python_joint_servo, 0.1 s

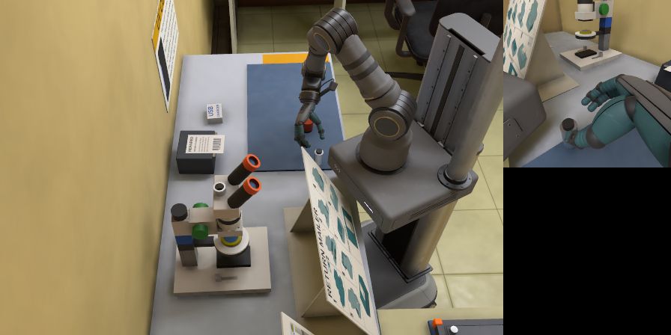R joints 54 38 -31 124 51 84 -116, 178 -167 99, -11 70 -71, 99 15 0, 42, tips 13 12 104, 18 67 105, 3 67 105. Torso joints 574. Base. Camera 792 702 1225, -27 -59 -76, -89 45 -3
arm.servo_j([0.937, 0.667, -0.548, 2.158, 0.884, 1.467, -2.019])
arm.gripper.move(0.042)
arm.move_thumb(0.013, 0.012, 0.104)
arm.move_index(0.018, 0.067, 0.105)
arm.move_middle(0.003, 0.067, 0.105)
torso.move(0.574)
base.move(0.000, 0.000, 0.000)

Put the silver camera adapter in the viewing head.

arm.servo_j([0.939, 0.678, -0.543, 2.164, 0.891, 1.456, -2.031])
